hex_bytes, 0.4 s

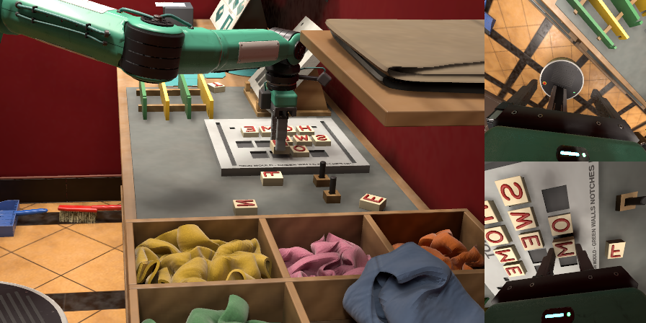R 101 578 1604, 0 100 0, 16 0 -99, 41. L -417 352 1939, 0 100 0, 64 0 -77, 110. Base. Camera 636, 1 37 93, 100 -4 0

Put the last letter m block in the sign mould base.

8027FD8A3800800800B7B800800800800800800000800800800
